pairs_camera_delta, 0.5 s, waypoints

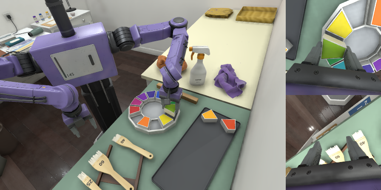R -252 152 687, 12 71 69, 85 -43 29, 67. L 138 62 768, 12 72 69, -88 -24 40, 58. Base. Camera 1534, -12 -72 -69

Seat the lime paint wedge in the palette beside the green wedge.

R: position x=+0 y=+0 z=+0 grip=+1 | L: position x=+5 y=+26 z=+25 rotation rx=-0.3 ry=+0.0 rz=-0.6 grip=-6 | base forward=+0 left=+0 turn_left=+0.0
